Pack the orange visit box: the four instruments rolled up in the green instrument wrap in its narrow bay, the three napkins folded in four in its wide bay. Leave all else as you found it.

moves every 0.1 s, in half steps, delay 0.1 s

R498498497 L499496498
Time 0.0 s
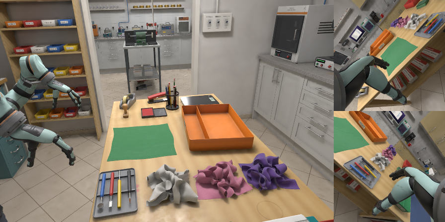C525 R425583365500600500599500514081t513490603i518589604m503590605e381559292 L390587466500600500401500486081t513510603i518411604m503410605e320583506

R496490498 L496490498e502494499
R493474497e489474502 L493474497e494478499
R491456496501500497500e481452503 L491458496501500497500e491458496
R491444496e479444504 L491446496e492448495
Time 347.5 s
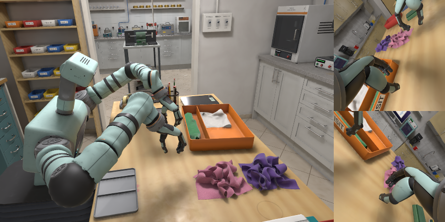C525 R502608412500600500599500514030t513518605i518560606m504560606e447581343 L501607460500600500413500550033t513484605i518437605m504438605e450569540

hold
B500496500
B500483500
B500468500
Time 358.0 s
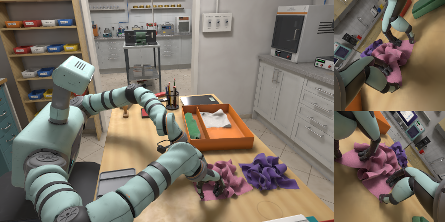C525 R530631383501600500595499531032t513517604i518562606m504562605e454592324 L520631410501600500403501524032t513482604i518437605m504438605e461581482

Rt500505500i500494500m500495500 Lt500496500i500507500m500505500
Rt500506500i500494500m500494500 Li500510500
Rt500507500i500493500m500494500 Lt500496500i500505500m500505500
Rm500495500 Lt500495500i500505500m500505500
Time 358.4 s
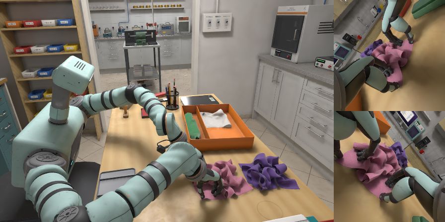C525 R529631383501600500595499531024t512520605i518557606m504557606e454592324 L520631410501600500403501524024t513480605i518444605m504442605e461581482

Rt501503499i500497499m500498499 Lt500495500m500505500
Rt501508498i500494498m500497499 Lt500495500
Rt501512497i500492498m500496499 Lt500495499i500503499m500501500
Rt501511497m500496499 Lt501490497i500506498m500502499
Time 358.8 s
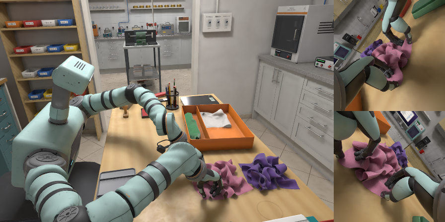C525 R530631383501600500595499531012t513526604i518550604m504553605e454592324 L520631410501600500403501524018t513478605i518448605m504447605e461581482

Lt501487497i499508498m500503499
Rt500501500i500499500
Rt500499501i500500501
Rt500498501i500501501m500501501 Lt500499500i500501500m500501500
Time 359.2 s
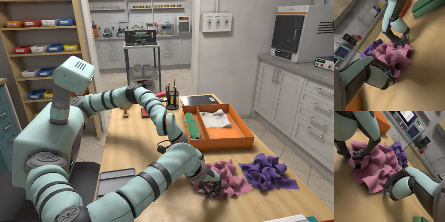C525 R530631383501600501595499531002t513533602i518546604m504549604e454592323 L520631410501600500403501524002t513467603i517454604m504450604e461581482

Rt500498501 Lt500501500i501500500
Rt500498501m500500501 Lt500502501m500501501
Lt500503501i500499501m500500501
Li500498501
R498498501 Li500499501
hold
